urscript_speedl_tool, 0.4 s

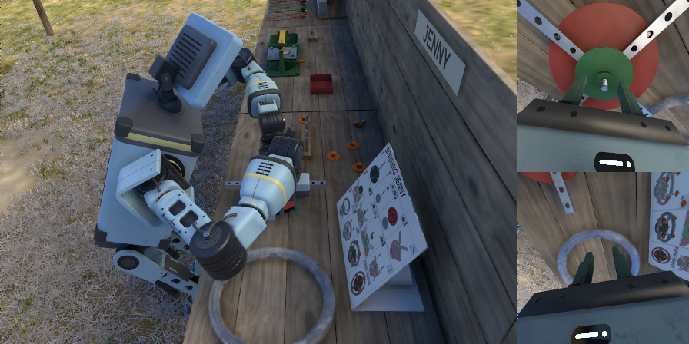R 26 765 778, 0 100 0, 100 0 -8, 34. L -13 837 1039, 0 100 -1, 43 0 -90, 56. Base. Camera 1811, -5 62 78, 100 8 0

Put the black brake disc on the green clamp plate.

speedl(in_tool([0.000, 0.000, 0.000, 0.00, 0.00, 0.00]), a=5) # right
rq_move(177) # right
speedl(in_tool([0.134, -0.185, -0.034, 0.00, 0.00, 0.00]), a=5) # left
rq_move(126) # left
set_base([0.000, 0.000, 0.000])
